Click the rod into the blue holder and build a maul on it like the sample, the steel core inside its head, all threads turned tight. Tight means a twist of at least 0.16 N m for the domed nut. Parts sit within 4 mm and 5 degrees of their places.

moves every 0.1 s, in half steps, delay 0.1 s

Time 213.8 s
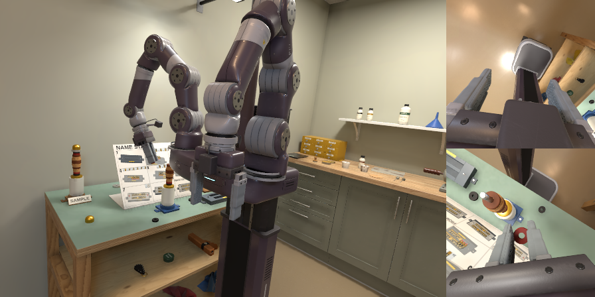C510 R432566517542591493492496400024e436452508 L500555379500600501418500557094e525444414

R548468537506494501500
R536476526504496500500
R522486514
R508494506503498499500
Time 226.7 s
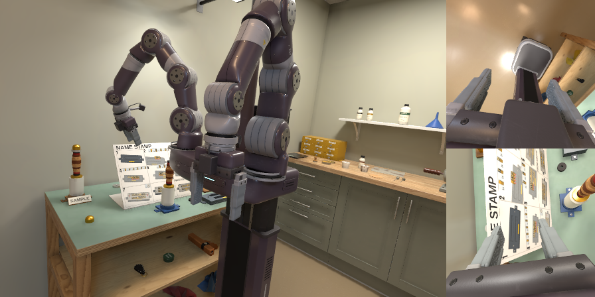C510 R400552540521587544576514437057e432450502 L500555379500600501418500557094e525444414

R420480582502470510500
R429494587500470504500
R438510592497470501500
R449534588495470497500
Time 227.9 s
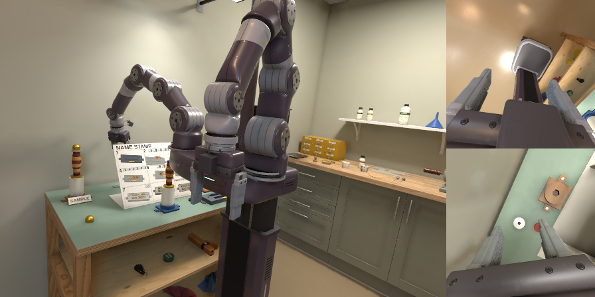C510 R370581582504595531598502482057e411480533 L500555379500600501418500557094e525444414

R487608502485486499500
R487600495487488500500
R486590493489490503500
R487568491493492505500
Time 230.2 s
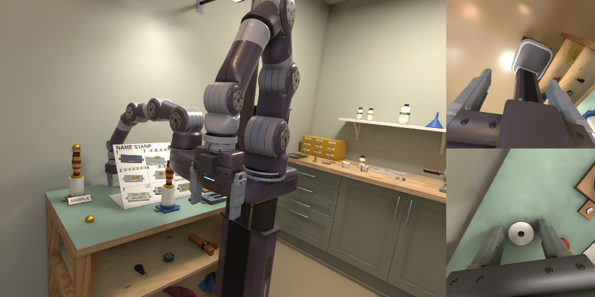C510 R365624581501599515600500496057e404518541 L500555379500600501418500557094e525444414

R501498498500500500460
R501498498500500500460
R501498498500500500460
R503498499502500501490
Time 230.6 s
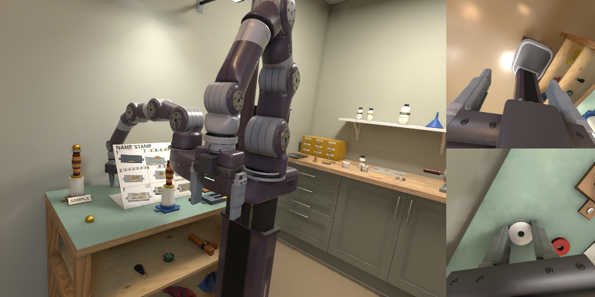C510 R365623581501599515600500496036e404518541 L500555379500600501418500557094e525444414

R503494499502500501490
R503476495500500500490
R504456488
R510444469496502498500
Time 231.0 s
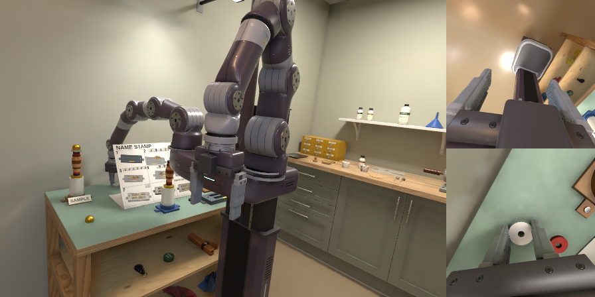C510 R365621580500599516600500496036e404516541 L500555379500600501418500557094e525444414

R520442449495506497500
R530442443497510494500
R538448445499510488500
R532462452498506487500
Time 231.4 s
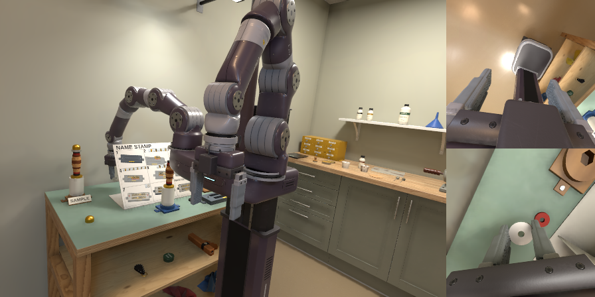C510 R369609571503599514600498492036e405501537 L500555379500600501418500557094e525444414

R525476461495504488500
R515488476
hold
hold
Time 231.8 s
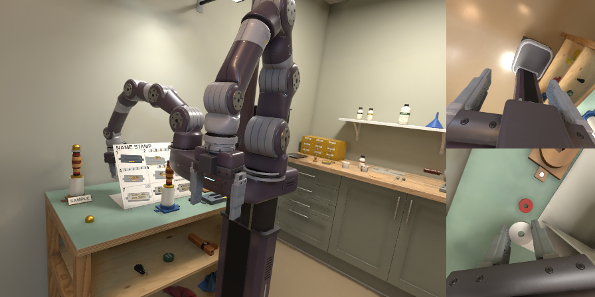C510 R373605564510599512599491489036e405494533 L500555379500600501418500557094e525444414

hold
B496500500
B486500500
B471500500
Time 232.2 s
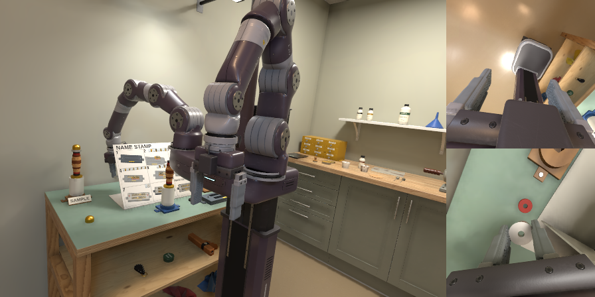C510 R374605564510599512599491489036e405494533 L500555379501600501418500557094e525444414

B458501500
B447501501
B441501501
B440500500
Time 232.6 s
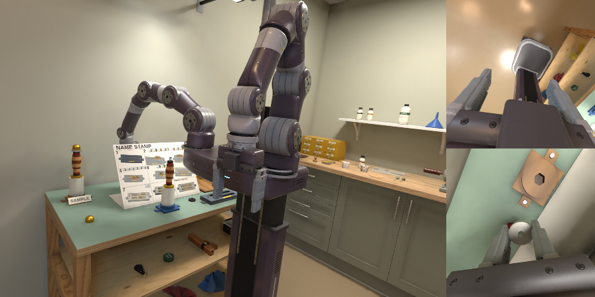C510 R388605577510599512599491489036e417494545 L515555392500600501418500557094e538444426

B444500500
B454501500
B467501500
B481500500
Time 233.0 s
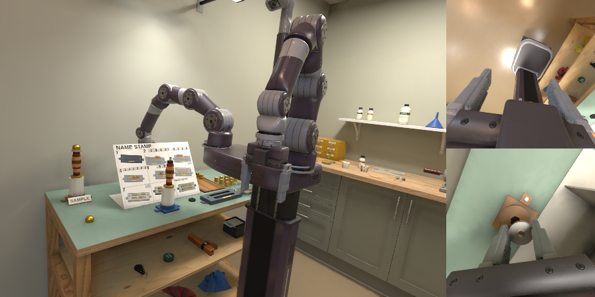C510 R404605593510599512599492490036e434494560 L531554408500600500418500557094e554444441

hold
hold
hold
hold
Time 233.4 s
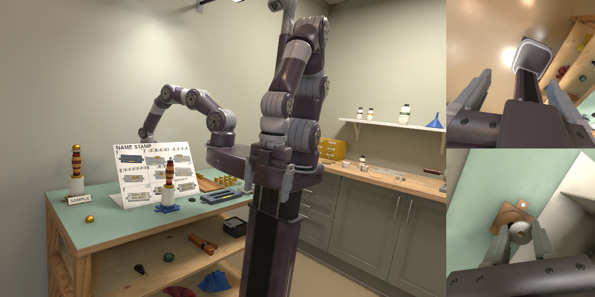C510 R405605594510599512599491490036e437494563 L532555409501600501418500557094e557444444

hold
hold
hold
hold
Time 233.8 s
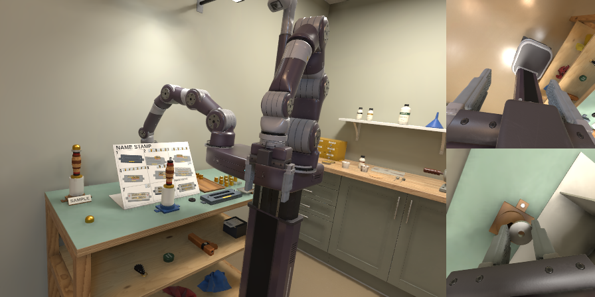C510 R406605594510599512599491490036e437494563 L533555409500600501418500557094e557444444

hold
R490476502503504504500
R480452503505506507500
R470428502508510511500
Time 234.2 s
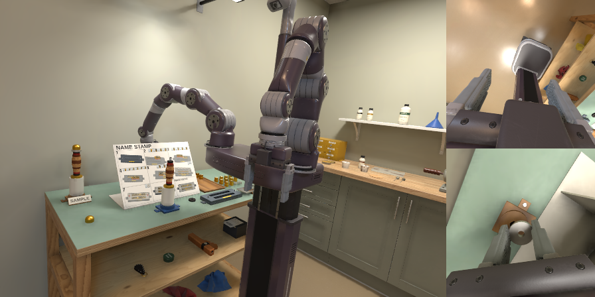C510 R404602595508599513599493488036e437493563 L533555409500600501418500557094e557444444

R464412499509514514500
R463400494509518516500
R469396486508520515500
R476394476505520516500
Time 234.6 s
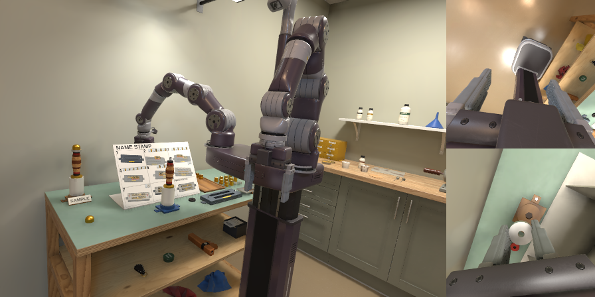C510 R396583594499598520597505477036e440481558 L533555409500600501418500557094e557444444

R486394467505522516500
R497398455501524514500
R508406443500524513500
R521420430496522512500
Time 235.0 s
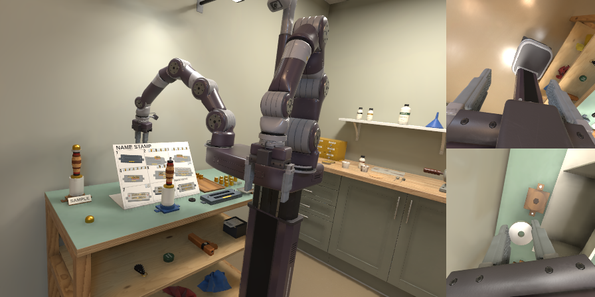C510 R394562586491597523591517462036e447465549 L533555409501600501418500557094e557444444

R532434418494522508500
R543456410491518504500
R553472404491514500500
R560488403491510495500
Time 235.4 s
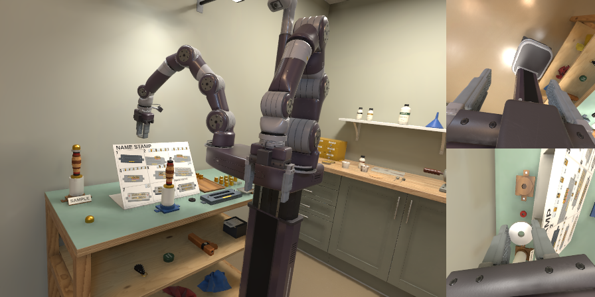C510 R401550569488597521583521448036e458453538 L533555409501600501418500557094e557444444

R562498404490506493500
R566508406489502490500
R569514408492498489500
R573520409493492487500
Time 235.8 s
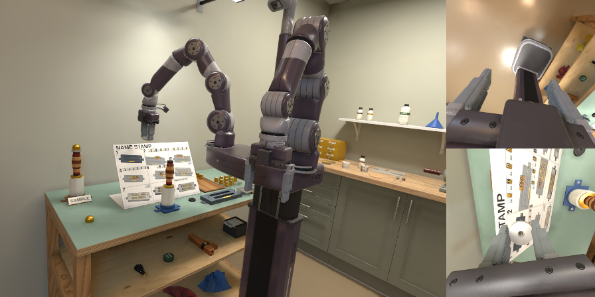C510 R413550549493598516582515444036e467447530 L533555409501600501418500557094e557444444

R574524415495486488500
R577526418496482486500
R580526422499478486500
R575526431498476487500
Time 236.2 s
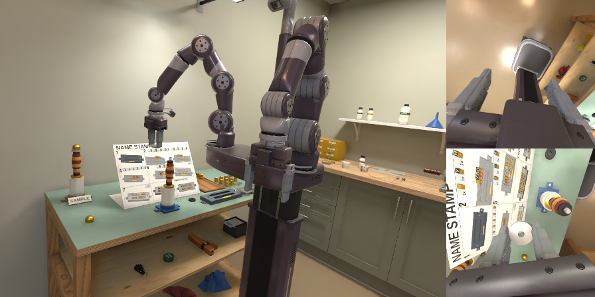C510 R429555531500599515588507453036e474445523 L533555409500600501418500557094e557444444

R567524442499474488500
R553518460498478490500
R536512474499484493500
R520506488500490496500
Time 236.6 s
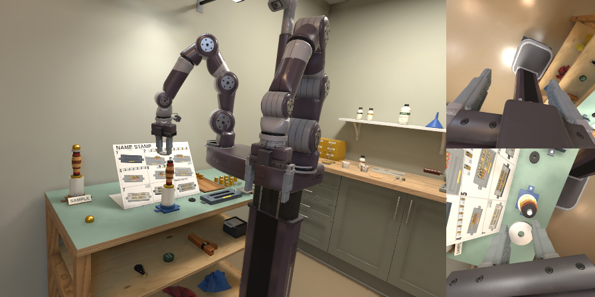C510 R441559520504599515595501468036e477445519 L533555409500600501418500557094e557444444

hold
hold
hold
hold
hold
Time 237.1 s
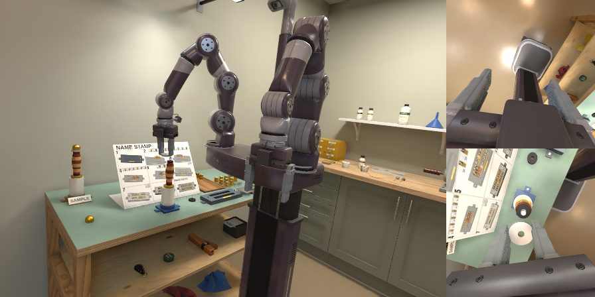C510 R442560520505599516596500471036e477445518 L533555409500600501418500557094e557444444

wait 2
R510500515
R519502528
R523502530
R519502524500500500500
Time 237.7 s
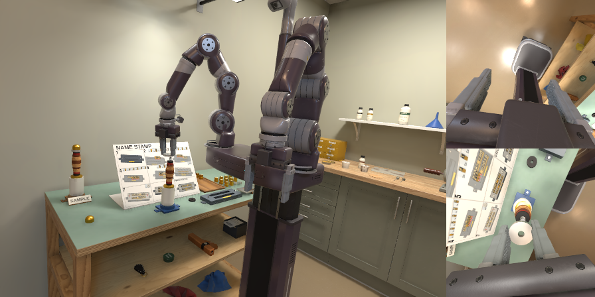C510 R445560523505599515596500471036e479445519 L533555409500600501418500557094e557444444

R510504515
R503506506
R502508501
R500510500
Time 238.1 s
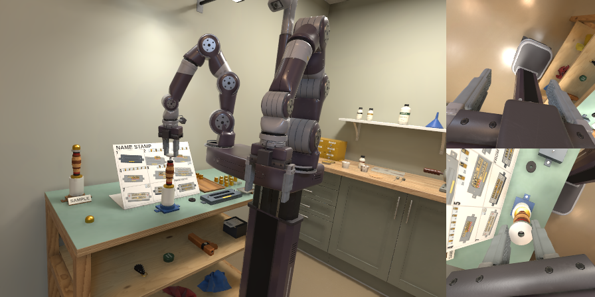C510 R447561526505599515596500471036e479445520 L533555409500600501418500557094e557444444

R500510500
R500508500
R502504501
hold
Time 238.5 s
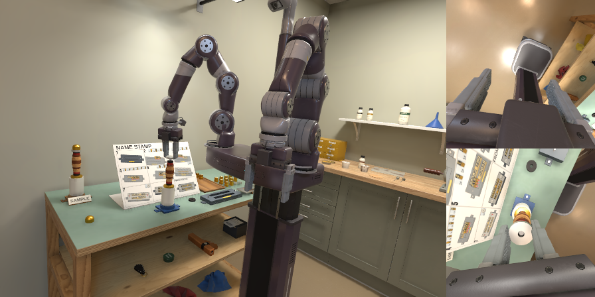C510 R446564526505599515596500471036e477446520 L533555409500600501418500557094e557444444

hold
hold
R500504500
R500510500
R500512500
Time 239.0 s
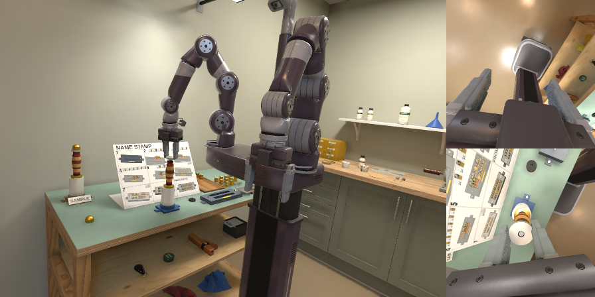C510 R447564526505599515596500471036e477446520 L533555409500600501418500557094e557444444

R500510500499500502518
R502506501
R502502501500500500500
hold
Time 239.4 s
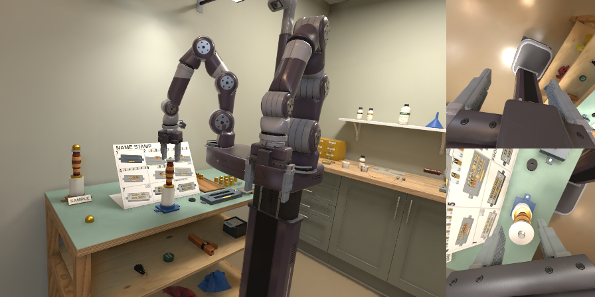C510 R446566526504599515596500471054e475447520 L533555409500600501418500557094e557444444

R501494498
R498478495
R496462486499500497496
R486466459493498492500
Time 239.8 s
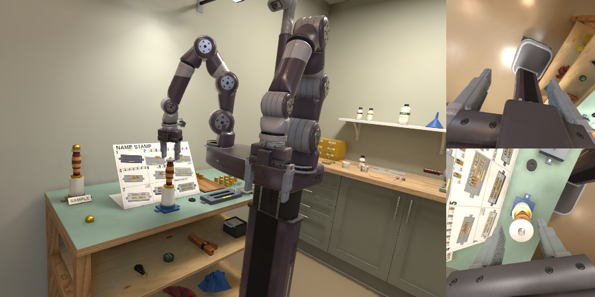C510 R446563525505599515596500471053e476446520 L533555409500600501418500557094e557444444

R472484433488494485500
R452508423485488481500
R437528426486482484500
R428544435487476486500
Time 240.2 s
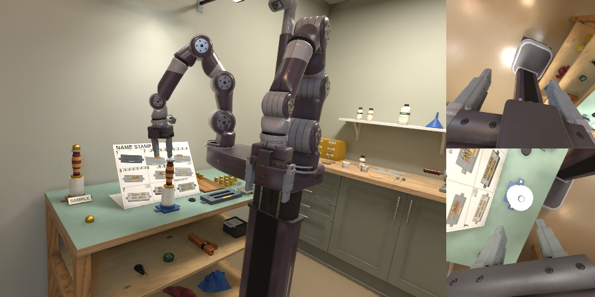C510 R439562512514599509597488478050e471447516 L533555409500600501418500557094e557444444

R427550446489472492500
R426556456490470497500
R427562463493470501500
R426568470494470503500
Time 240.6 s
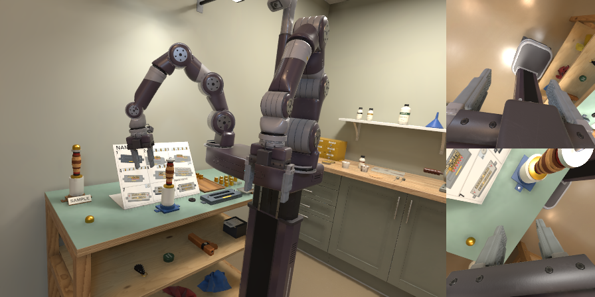C510 R423573501519598506598481498050e453458510 L533555409500600501418500557094e557444444

R426570472495470504500
R428572473496470507500
R430574474496472507500
R430576474495474509500
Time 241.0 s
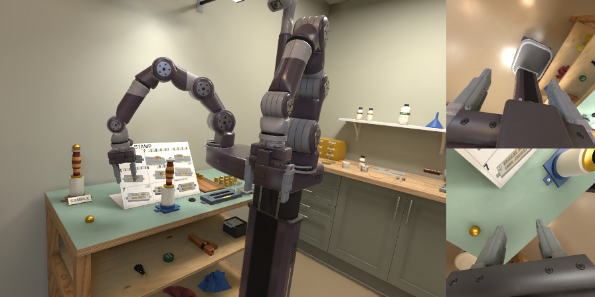C510 R408588495516598507596483520050e439473504 L533555409500600501418500557094e558444444

R430576474494474511500
R431574473493476512500
R431570468493478512500
R436560462493482514500
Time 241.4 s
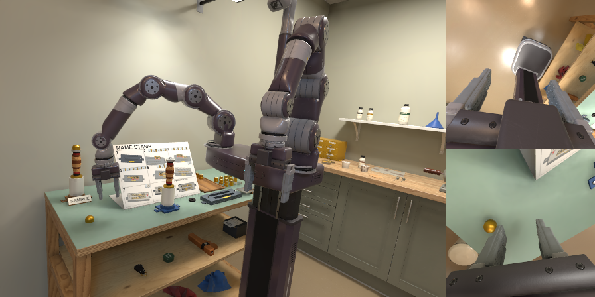C510 R393604489510599506592489537050e430490500 L533555409500600501418500557094e558444444

R444548461491484513500
R457530466491490513500
R469518472493494510500
R484508483494498506500
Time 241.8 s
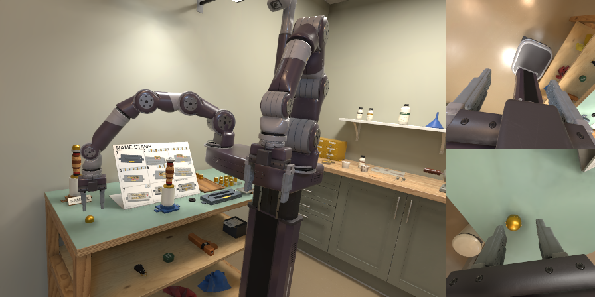C510 R382613482502600501589498546050e426504497 L533555409500600501418500557094e558444444

R495502493
hold
hold
hold
hold
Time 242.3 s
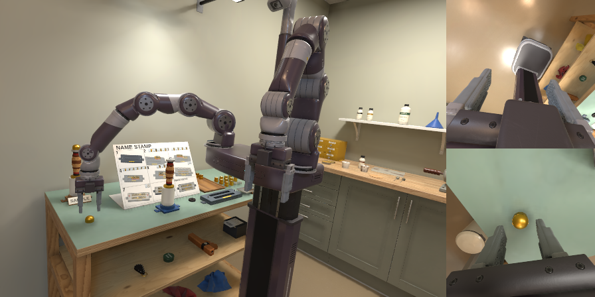C510 R381613480500600500588500547050e426506497 L533555409500600501418500557094e558444444

R504498502
hold
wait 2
R502504501500506500500
R502510501500512500500
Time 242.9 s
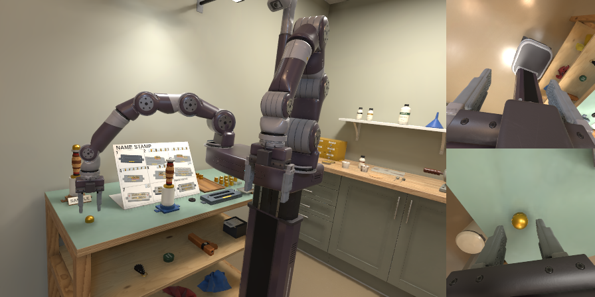C510 R381614480500600500588500547050e426506497 L533555409500600501418500557094e558444444

R501516498500516500500
R501518498499518502500
R501520498499518502500
R501522498500516500500
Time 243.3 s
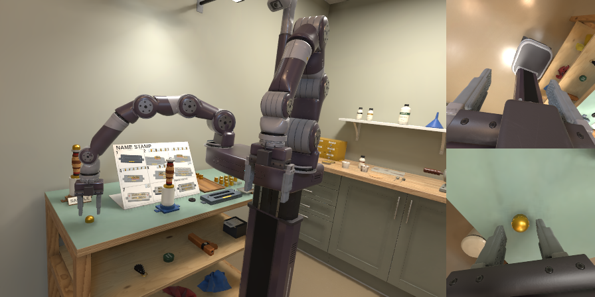C510 R381617480500600499593500537050e426509497 L533555409500600501418500557094e558444444

R503526499500510500500
R502528501
R502518501
hold
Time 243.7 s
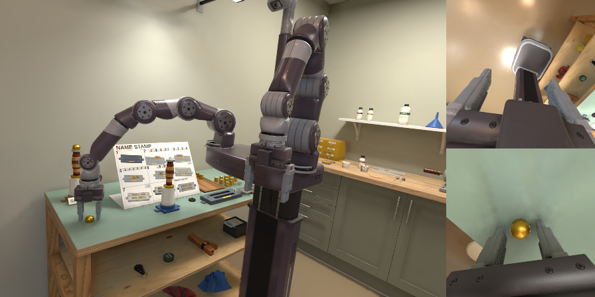C510 R381623480500600499596500530050e425514496 L533555409500600501418500557094e558444444

hold
R502498501500500500460
R502498501500500500460
R502498501500500500465
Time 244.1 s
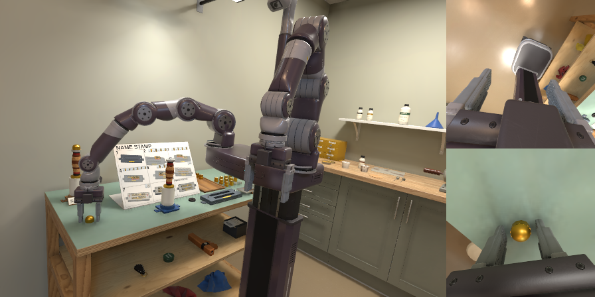C510 R381624480500600499595500530035e425515497 L533555409500600501418500557094e558444444

hold
R502494501
R505476503
R511456506501498498500
R527444514501490494500
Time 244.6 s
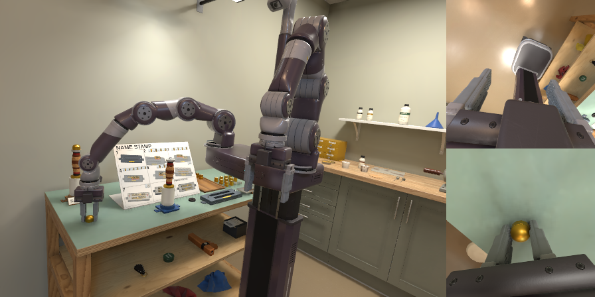C510 R381622480500600499595500530031e425513497 L533555409500600501418500557094e558444444

R543438525501484489500
R553426532499478488500
R556416536498472490500
R552410534497470494500
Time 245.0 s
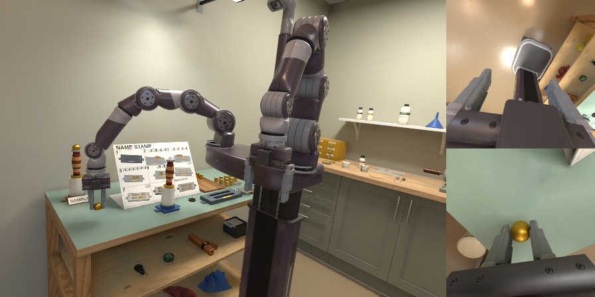C510 R388609485505600500592495540031e427498499 L533555409501600501418500557094e558444444

R548406534496468498500
R545404535496468500500
R543404534496468503500
R545408535496468507500
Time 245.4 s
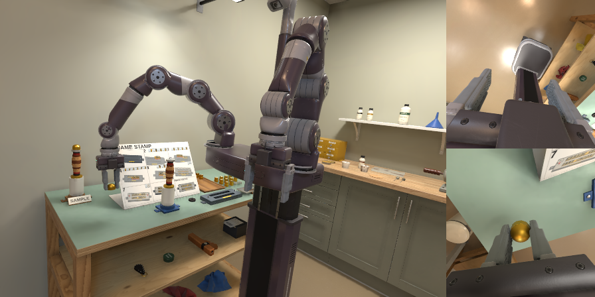C510 R397590492506600498580496559031e436478505 L533555409501600501418500557094e557444444

R546410538497466510500
R550416542500466509500
R558422544502466510500
R566430546502468510500
